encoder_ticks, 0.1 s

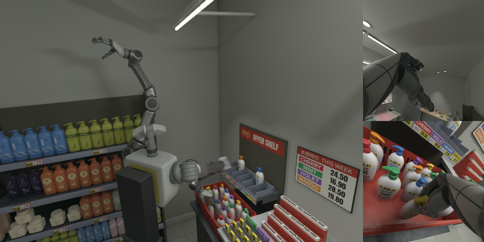R joints 72 26 -108 90 -127 91 -22, 505 -167 769, 4 -8 -100, 42 -90 9, 20, tips 15 31 135, 26 67 136, 6 68 136, -11 44 71. L joints 151 15 62 58 143 -56 70, 59 359 2042, -63 76 -17, 57 29 -77, 104, tips 9 10 133, 25 -112 135, 6 -113 135, -11 -113 131. Torso joints 800. Base. Camera -729 -760 1855, 81 54 -25, 54 -84 -7
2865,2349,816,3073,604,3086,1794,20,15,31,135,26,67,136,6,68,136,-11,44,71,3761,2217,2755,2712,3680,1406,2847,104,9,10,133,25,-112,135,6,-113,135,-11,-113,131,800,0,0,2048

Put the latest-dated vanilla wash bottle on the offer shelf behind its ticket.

2864,2349,815,3071,603,3085,1794,3,17,49,129,24,57,132,6,60,132,-11,44,68,3761,2217,2755,2711,3680,1405,2847,104,9,10,133,25,-112,135,6,-113,135,-11,-113,131,800,0,0,2048
